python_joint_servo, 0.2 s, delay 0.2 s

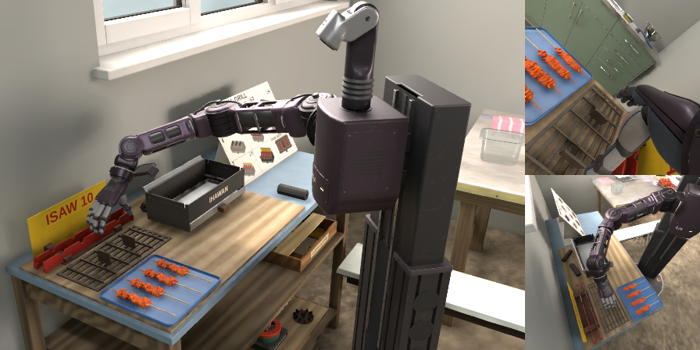R joints 71 50 -84 61 116 -50 -57, 587 -269 111, 3 3 -100, 61 79 4, 81, tips 13 -22 97, 18 100 97, 4 101 99, -11 101 96, -24 98 78. Torso joints 686. Base. Camera 489 1067 844, -20 -89 -41, -98 21 2
arm.servo_j([1.242, 0.874, -1.469, 1.072, 2.032, -0.869, -0.987])
arm.gripper.move(0.081)
arm.move_thumb(0.013, -0.022, 0.097)
arm.move_index(0.018, 0.100, 0.097)
arm.move_middle(0.004, 0.101, 0.099)
arm.move_ring(-0.011, 0.101, 0.096)
arm.move_little(-0.024, 0.098, 0.078)
torso.move(0.686)
base.move(0.000, 0.000, 0.000)

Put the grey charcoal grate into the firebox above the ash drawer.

arm.servo_j([1.090, 0.775, -1.399, 0.890, 2.074, -0.823, -1.156])
arm.move_ring(-0.010, 0.101, 0.095)
